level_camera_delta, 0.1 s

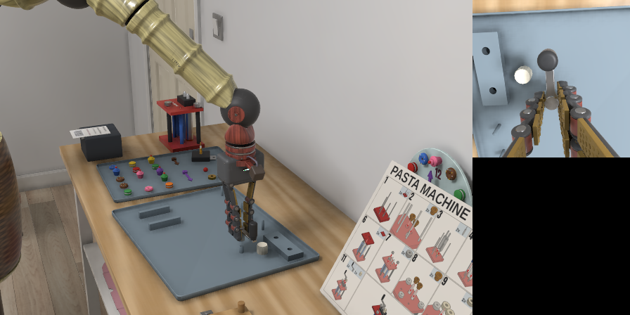R 2 679 1283, 0 100 2, -89 0 -46, 16. Base. Camera 745, 0 37 93, 100 1 0

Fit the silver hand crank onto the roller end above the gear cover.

R497472514500507500495 B500500500
